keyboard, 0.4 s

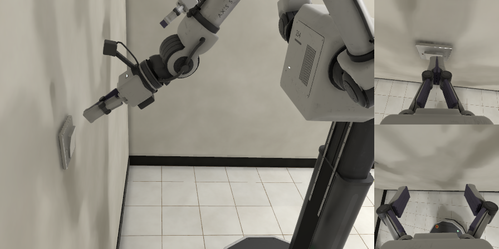R -61 291 1181, -69 62 -38, -18 36 92, 96. L -174 349 623, -80 59 -12, -15 0 99, 0. Camera 1606, 4 50 86, 100 -7 0

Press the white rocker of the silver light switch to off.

R> a1 s1 L> a18 f46 s15
